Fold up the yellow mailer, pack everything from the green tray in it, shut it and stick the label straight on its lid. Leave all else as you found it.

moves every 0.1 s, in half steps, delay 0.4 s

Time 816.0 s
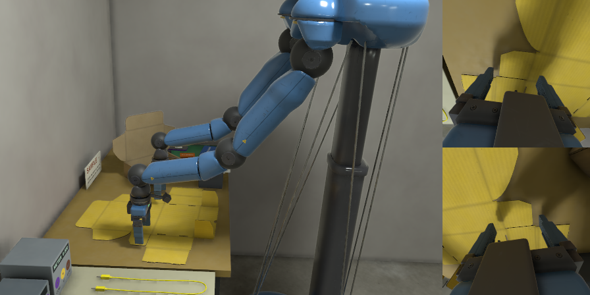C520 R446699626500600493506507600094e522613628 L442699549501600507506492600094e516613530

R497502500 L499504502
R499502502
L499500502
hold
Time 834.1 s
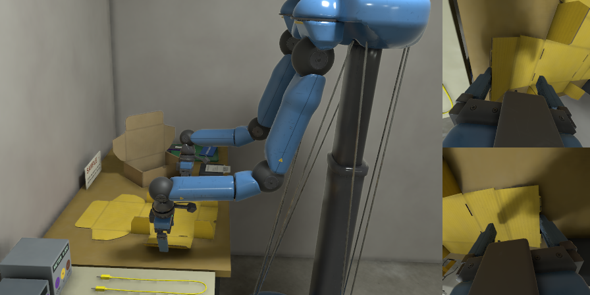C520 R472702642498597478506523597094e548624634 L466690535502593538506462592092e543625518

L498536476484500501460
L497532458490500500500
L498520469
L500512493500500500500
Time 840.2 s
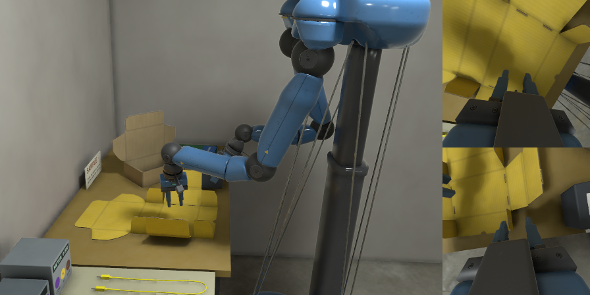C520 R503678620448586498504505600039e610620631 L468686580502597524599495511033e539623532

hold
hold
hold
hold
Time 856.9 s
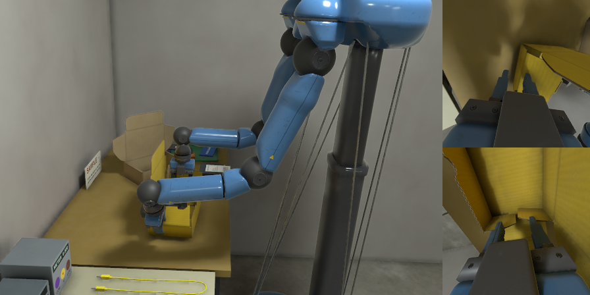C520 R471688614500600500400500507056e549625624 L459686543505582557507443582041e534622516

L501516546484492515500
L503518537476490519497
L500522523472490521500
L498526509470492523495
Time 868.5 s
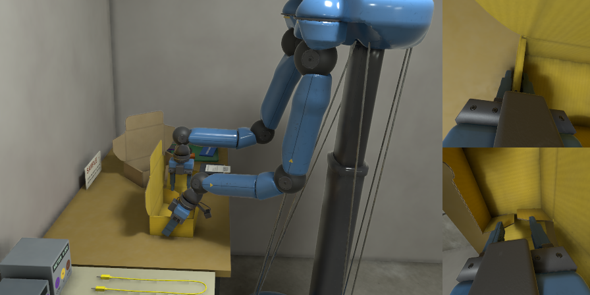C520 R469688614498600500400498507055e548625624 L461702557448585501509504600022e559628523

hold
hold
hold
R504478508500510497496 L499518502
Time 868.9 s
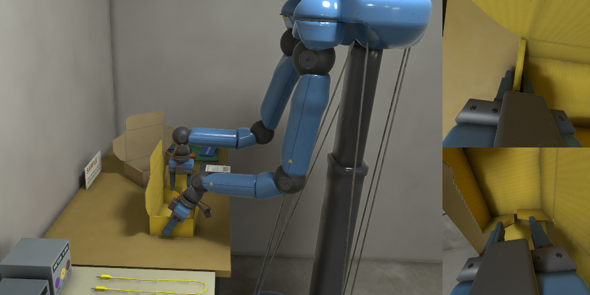C520 R469688614499600500400499507055e549625624 L461701556447585498507507599022e560628523

R508438513496522495482 L499524502
R507432518491540496500 L498524499
R509450524488556493466 L498524499
R510464527486562492500
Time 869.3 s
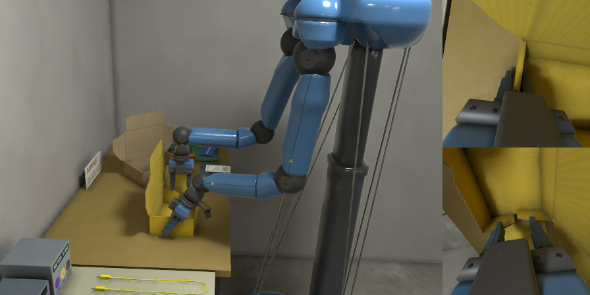C520 R470687614499600500400499508056e549625624 L461700556445583497506508599022e560628523

R509468529488562493482
R509472532488562493500
R506474539488564493492
R500482557489564492500
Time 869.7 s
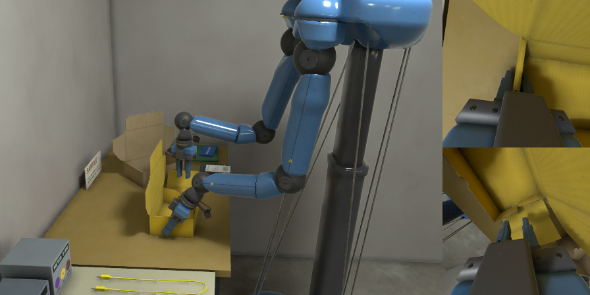C520 R473672619502600491411506546022e550625627 L461701556446584498507508599022e560628523

R492492574492562491500
R482504591496556489500
R478518600498550489500 L497522498
R477538595497546490500
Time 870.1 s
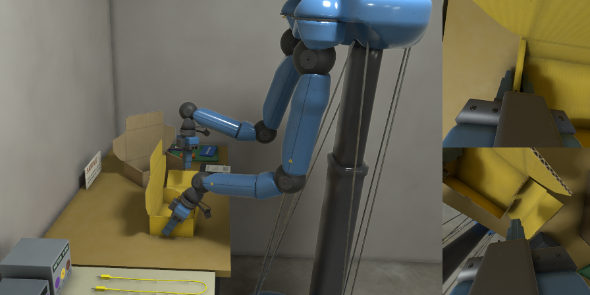C520 R475666628500598481444515581000e552626630 L461701557446584498507507599022e560628523

R478558583497540490500
R481580558496530492500
R486598532494522495500
R488606516490516497500
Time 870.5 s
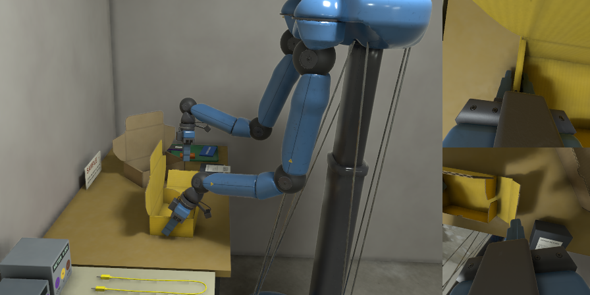C520 R471668646499598479477520595000e548624635 L461701557446584498507507599022e560628523

R488602503487514498500
R489576467478508499500
R492546437472502501500
R494522451480500503500
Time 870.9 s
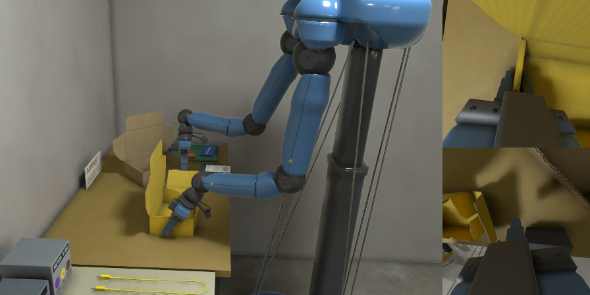C520 R468686657499596474500526596000e542622641 L461701557446584498507507599022e560628523

hold
hold
hold
hold
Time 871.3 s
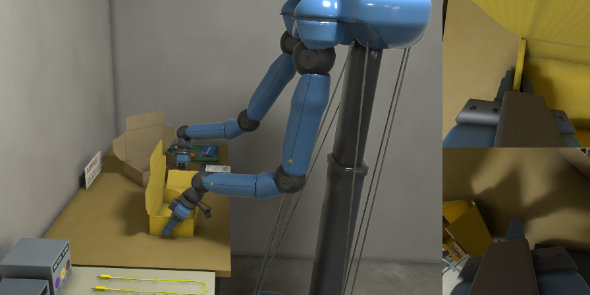C520 R467700649498591458505542590000e536619644 L461701557446584498508508599022e560628523

hold
R496504499
R493506500
hold
R494504501
hold
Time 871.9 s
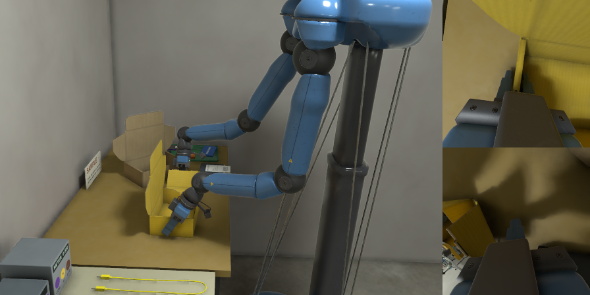C520 R467700649497590457505543590000e536619644 L461701557446584498508508599022e560628523

hold
R496492489490500500500
R493482475483500500500
R494478471480500500500
R495476469480500500500
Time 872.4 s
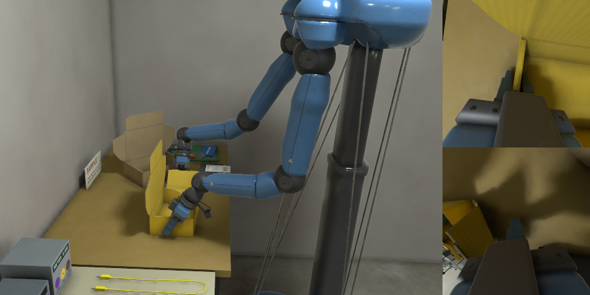C520 R466701648497590457505543590000e536619644 L461701557446584498508508599022e560628523

R496468465487500500500
R493460460496500499520
R493464460498500499500
R495472464498500499535
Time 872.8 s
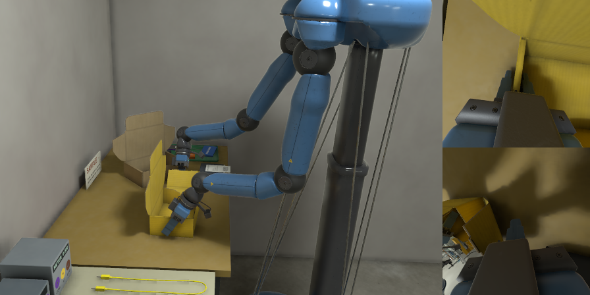C520 R466697644497585448505552585000e535618644 L461701557446584498508508599022e560628523

R494482461
R493490455498500499525
R493496452
R494502451500500500500
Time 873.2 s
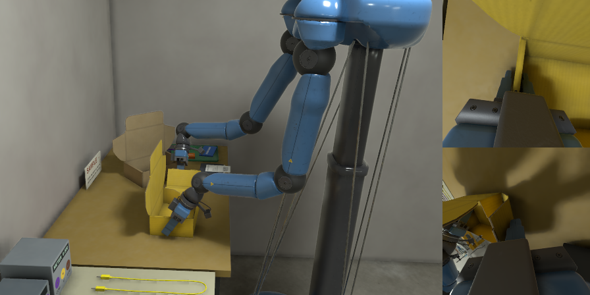C520 R466689636497582443505557582006e539621641 L461701557446584498508508599022e560628523

R494508448504504505500
R494514448508506509500
R493518455518508513500
R495520464528510516497
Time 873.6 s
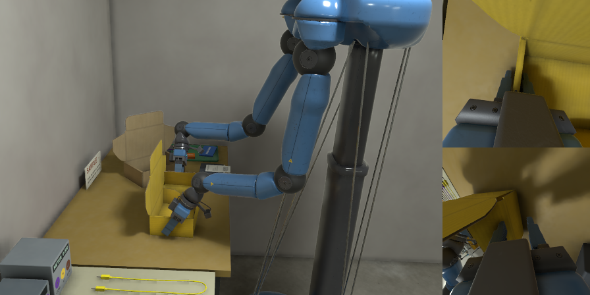C520 R465685626497582443505557582045e541622637 L461701557446584498508508599022e560628523

R496524479532510517500
R496526492532510517495
R496528502532508517500
R498534503531506518497
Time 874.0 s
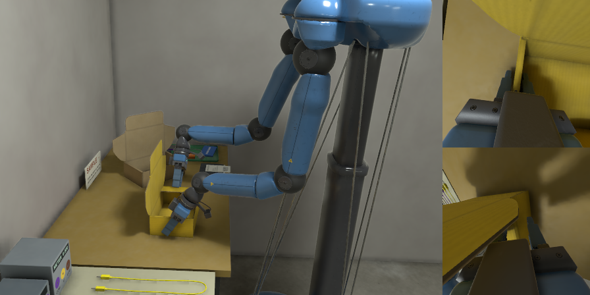C520 R464687614487587452505549587045e551626630 L461701557446584498508508599022e560628523

R497536508531504518500
R497538510532502517500
R498536513532502517500
R498532516530502517500
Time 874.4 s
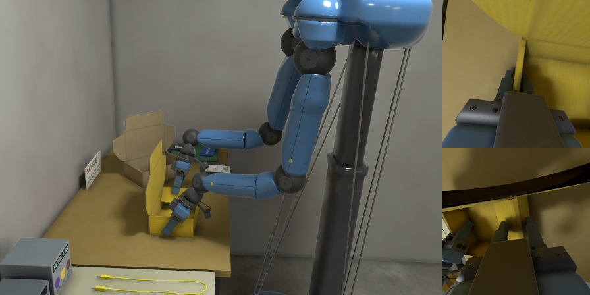C520 R464691613472593476506527596038e560627627 L461701557446584498508508599022e560628523

R498528519524500511500
R497520518518500506500
R498518516512500501461
hold
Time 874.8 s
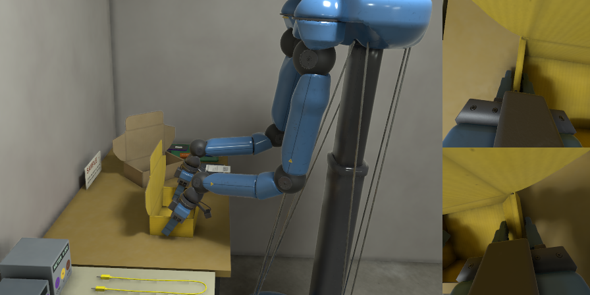C520 R464697614461592496505507600038e565628626 L461701557446584498508508599022e560628523

hold
hold
hold
hold
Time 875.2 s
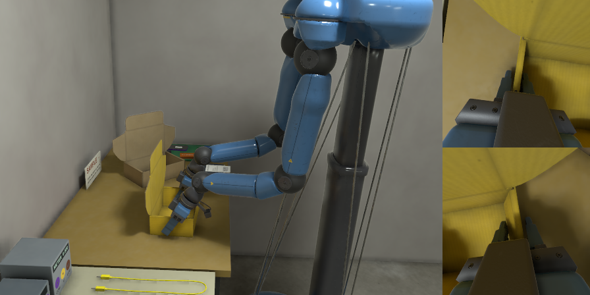C520 R464700615454589507505495600039e567628626 L461701557446584497507508599022e560628523

R494502498501500498500 L492502501500500500500
hold
L492502501
hold
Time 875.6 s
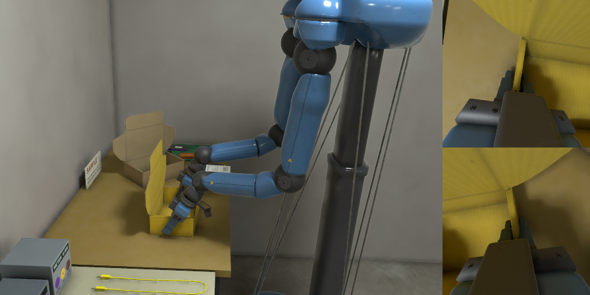C520 R465700616454589505505497600014e567628626 L461701557446584496507508599022e559628523

L499502502
R500504500506500499508 L500504500
L500510500
R500504500508500503500 L500514500
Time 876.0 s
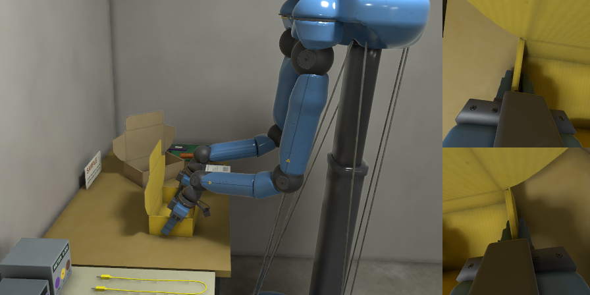C520 R464700616454589504504498600013e567628626 L460701557447585496507508599022e559628523

R502508501515502514500
R503512502516502519508
R504518501509502514508
R506524499
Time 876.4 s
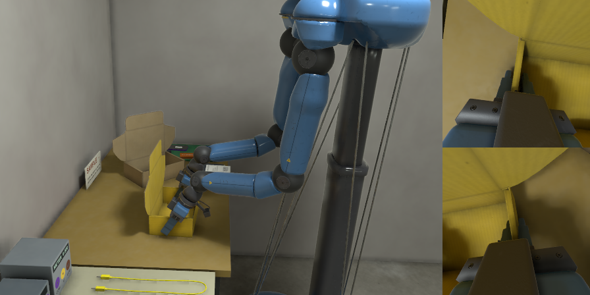C520 R464700616454589504505498600013e567628626 L460701557447585497507508599023e559628523

R506528499504500501508
R506532499
R506532499
R506532499
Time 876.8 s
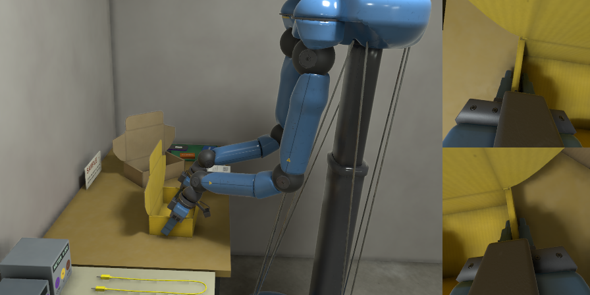C520 R463700617446583509506493600016e570628627 L460701557447585497507508599022e559628523

hold
hold
R504534501505502504500
R504538501
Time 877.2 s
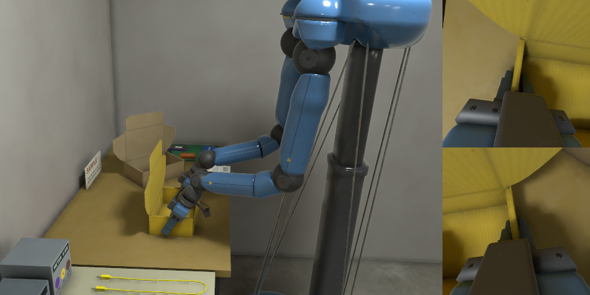C520 R464701617447584509505493600016e569628627 L461701557447585497508508599022e559628524

R504540501
R504542501
hold
hold
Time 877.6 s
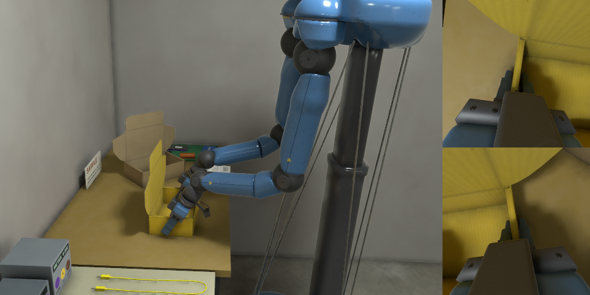C520 R464701616447584509505493600017e569628627 L461701557447585497508508599022e559628524

hold
hold
R502540501507502508504
hold
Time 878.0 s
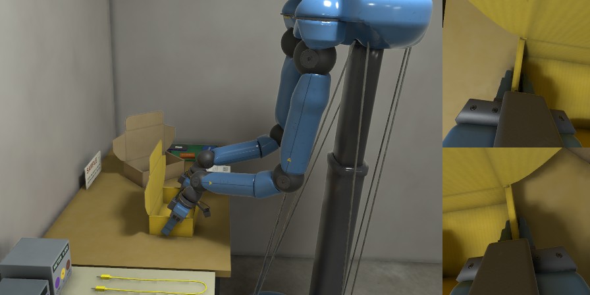C520 R464701616448585508505493600017e568628626 L461701557447585497508508599023e558628524

hold
hold
hold
R502540501507502508510
R502540501507502508506
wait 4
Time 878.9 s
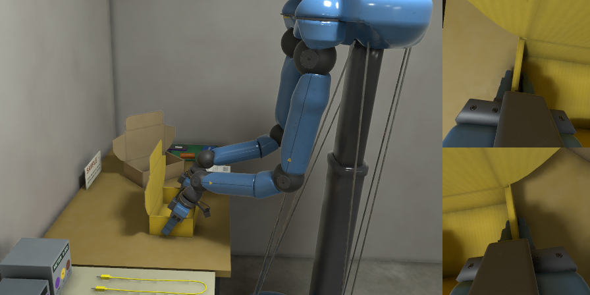C520 R464701616448585508505494600016e568628626 L461701557447585497507508599023e559628524

R502528504
R502508504508506509500
R502500504
R500502503507506510500
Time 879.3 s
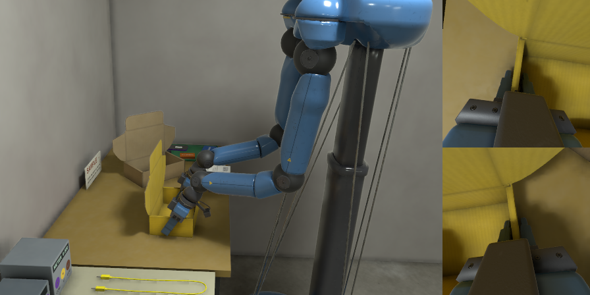C520 R464702616449585507503493600022e568628626 L461701557447585497507508599023e559628524

hold
hold
hold
R503500500500502503508 L501496498502498507512
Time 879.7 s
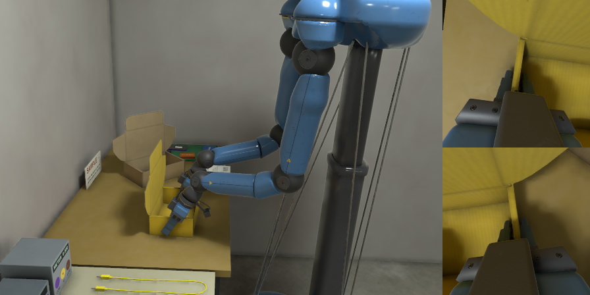C520 R464701616448585510504491599022e570628627 L461701557447585497507508599022e559628523

R504492498498502499514 L507478498504496505518
R507478498497502498500 L518448496505496494500
R511464498495502494518 L529418494507498480521
R517454498494500488500 L540416477506502475500
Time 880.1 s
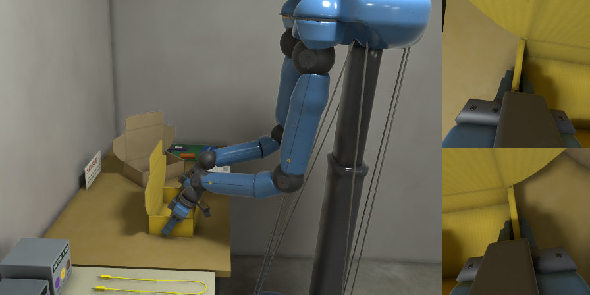C520 R464700616446584511505490599022e570628627 L461701557447585497507508599022e559628523

R522446497492500484505 L543430455503506475500
R528446499493498482500 L541454431500510483500
R535452503496496482505 L540474413498512489495
R541458508499492484500 L539482404496514492500
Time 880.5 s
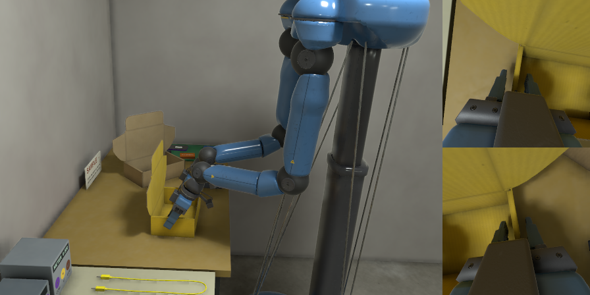C520 R466696616449586510506492599040e572628627 L464690556452588499505504600043e563628521

R546462512501490486505 L539484404495514494493
R554468515502488487500 L539484404495514494500
R557474520503484490505 L538484406493514492500
R559480521504484491500 L538484406493512492500
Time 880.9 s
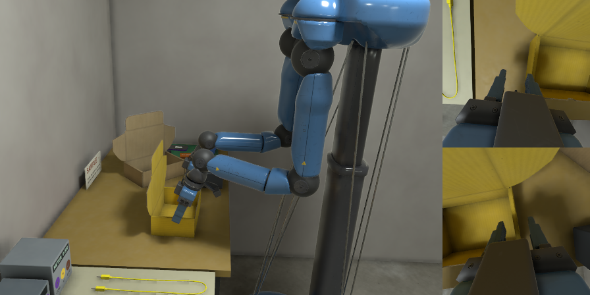C520 R472684616460592505504496600050e574628628 L474679542465593503512502599043e571628518

R557480520506484489505 L539484404495512494496
R558478519506484489500 L537482403495514494500
R558478519504484491505 L537484403493514492500
R559478521504484491500 L539484404493514492500
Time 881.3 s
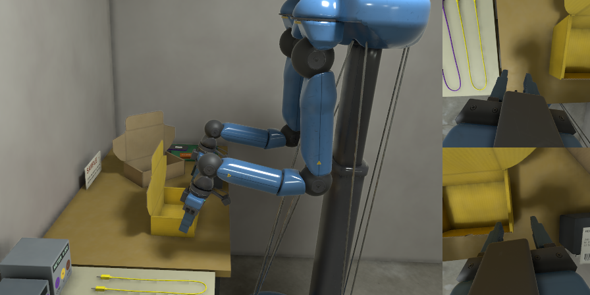C520 R484677619469595503493495600060e581628628 L482675521470595503523504597036e580627520

R554480521504484491500 L536484412495512494500
R533488512 L522488444496508495500
R510498503502498497500 L507496480498504499497
R500502500
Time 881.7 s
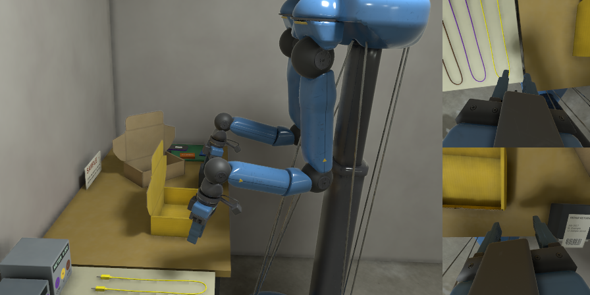C520 R497671624475597503480492598070e590627629 L491672500475597502533507594032e581627525

hold
hold
hold
hold
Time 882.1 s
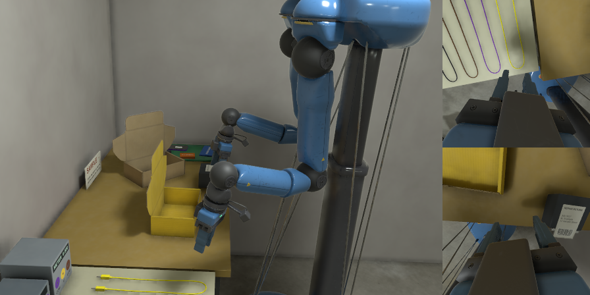C520 R505669627479598503473491596070e595626628 L496669488477597502539508592032e577627526

hold
hold
R500500500
R503498500 L501498498
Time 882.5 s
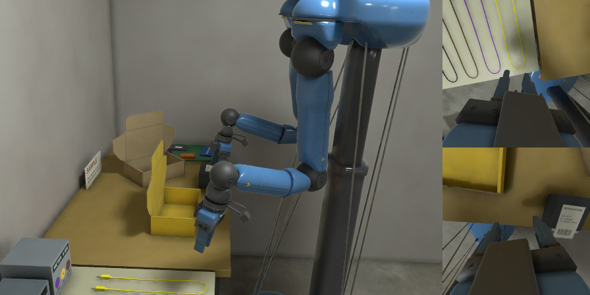C520 R504669627480598504473491596070e595626628 L496670488477597501539508592029e578627526

R504496501
hold
hold
hold
B500498500
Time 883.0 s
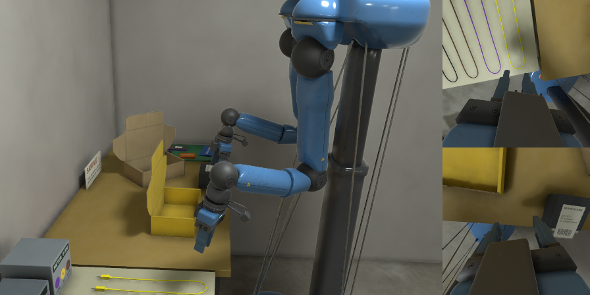C520 R505669627480598504473491596070e595626628 L496669488477597501539508592029e577627526

B502492501
B506481502
R499502504 B509469504
L497498510498500499500 B512459506
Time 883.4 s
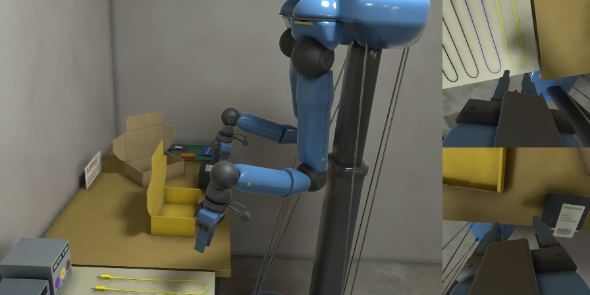C520 R505668627480598504473491596070e595626628 L496669488477597501539508592029e577627526

B514451507
B516445507
B518441507
B518440508
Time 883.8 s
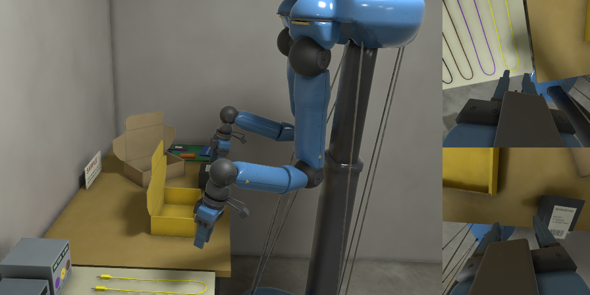C520 R502668635480598504472490596070e593626636 L495670496477597502538507592029e576627534

L500500497 B518440509
B517442508
B516447507
B514453506
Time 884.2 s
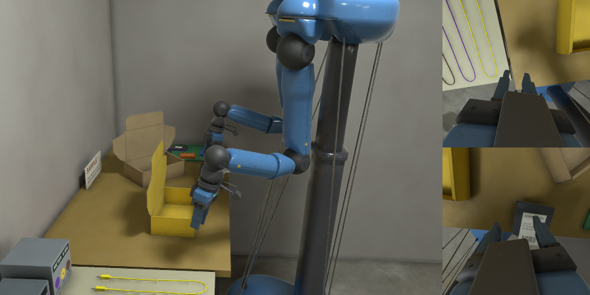C520 R495668660480598503470491595070e586626660 L491669521478597501536508593029e571627558

B512460505
B509470504
B505480503
B502491502
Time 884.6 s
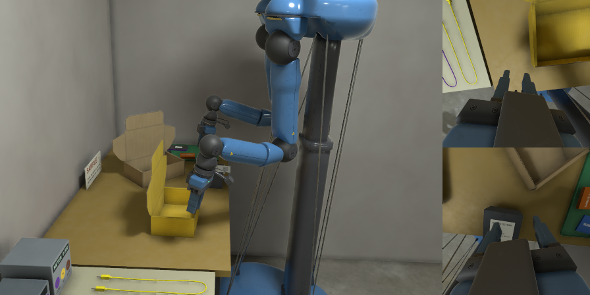C520 R487669683480598502468491594070e578626687 L486669544478597500534508594029e565627584

hold
hold
hold
hold
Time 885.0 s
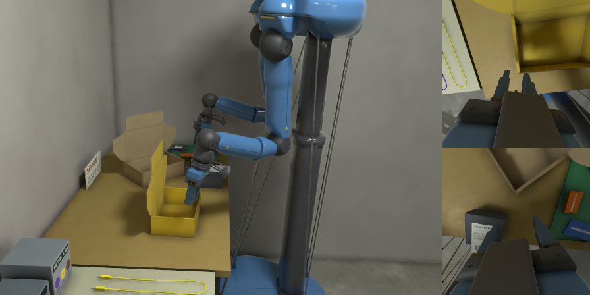C520 R483669695480598502467491594070e573626701 L483669555478598499533508594029e562627598

hold
hold
hold
hold
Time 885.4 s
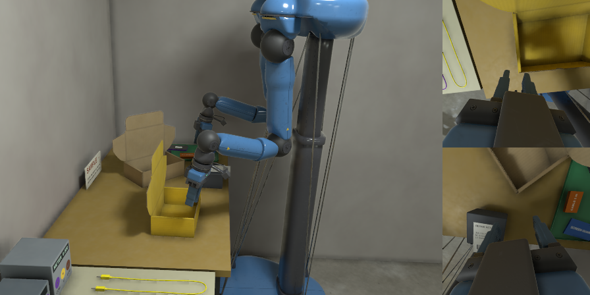C520 R483668693479598503467490594070e573626701 L484670554478597500533508594029e562627598

hold
R501502498 L501504498
R500514500e500514500 L500514500e500514500
R499532502e500532500 L499530502e500532500
